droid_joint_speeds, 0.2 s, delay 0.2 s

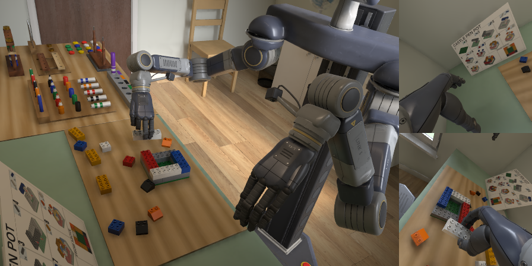R joints 80 59 -71 88 90 -87 -61, 436 -352 95, 0 -1 -100, 47 88 -1, 26, tips 15 25 124, 24 66 125, 7 67 125, -9 41 58, -21 40 52. L joints 20 66 -28 96 27 -116 22, 547 186 287, 0 0 -100, -100 0 0, 96, tips 15 12 123, 21 -106 124, 4 -106 125, -13 -107 122, -28 -104 102. Torso joints 514. Base. Camera 962 393 718, -61 -57 -55, -74 66 12

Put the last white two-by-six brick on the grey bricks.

[-0.07, -0.10, -0.15, 0.17, -0.04, 0.00, -0.07, 0.89, -0.002, -0.006, 0.003, 0.000, 0.000, 0.000, -0.001, 0.007, 0.005, 0.000, 0.006, -0.001, -0.002, 0.005, -0.005, 0.00, 0.00, 0.00, 0.00, 0.00, 0.00, 0.00, 0.00, 0.000, 0.000, 0.000, 0.000, 0.000, 0.000, 0.000, 0.000, 0.000, 0.000, 0.000, 0.000, 0.000, 0.000, 0.000, -0.001, 0.000, 0.000, 0.00]
